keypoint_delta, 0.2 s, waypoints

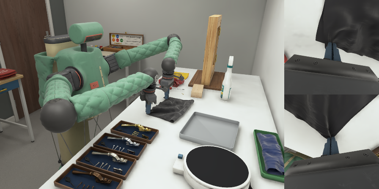R 34 534 1041, -3 99 10, 31 11 -94, 2. L 158 535 1241, -1 100 0, -45 0 -89, 3. Base. Camera 558, 0 39 92, 100 0 0

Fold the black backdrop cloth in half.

R500500501495499513504502485 L500500500497501493503501505 B500500500
